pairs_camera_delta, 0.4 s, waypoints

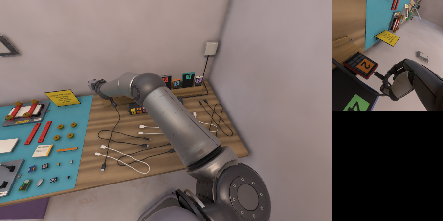R -349 -144 724, -3 -44 90, -100 2 -2, 0, tips 14 31 91, 16 43 91, 6 38 53, -9 36 47. Base. Head -35 52. Camera 1484, 0 -62 -79

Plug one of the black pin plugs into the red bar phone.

position x=-2 y=+12 z=+16 rotation rx=-1.0 ry=+0.4 rz=-0.6 thumb thumb_x=+3 thumb_y=+17 thumb_z=-11 index index_x=+3 index_y=-15 index_z=-10 middle middle_x=+0 middle_y=+0 middle_z=+0 ring ring_x=+0 ring_y=+0 ring_z=-1 | base forward=+0 left=+0 turn_left=+0.0 | head pan=+0.1 tilt=+0.0
